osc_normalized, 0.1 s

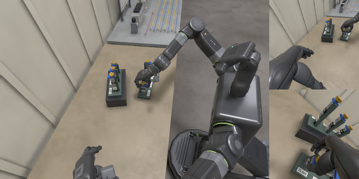R 514 -23 124, 0 -1 -100, 98 21 0, 34, tips 15 22 125, 24 71 126, 6 71 125, -10 41 66, -21 39 60. L 436 488 333, -22 -37 -90, -87 50 0, 96, tips 15 12 123, 21 -106 124, 4 -106 125, -13 -107 122, -28 -104 102. Base. Camera 257 557 871, 31 -56 -77, -91 -40 -8

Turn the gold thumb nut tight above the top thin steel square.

[0.048, -0.145, -0.001, 0.000, 0.004, 0.033, 0.31, -0.013, -0.001, 0.001, 0.000, 0.000, 0.000, 0.000, 0.000, 0.000, 0.000, 0.000, 0.000, 0.000, 0.000, 0.000, 0.001, -0.007, 0.003, 0.000, 0.000, 0.000, -1.00, 0.000, 0.000, 0.000, 0.000, 0.000, 0.000, 0.000, 0.000, 0.000, 0.000, 0.000, 0.000, 0.000, 0.000, 0.000, 0.000, 0.000, 0.000]
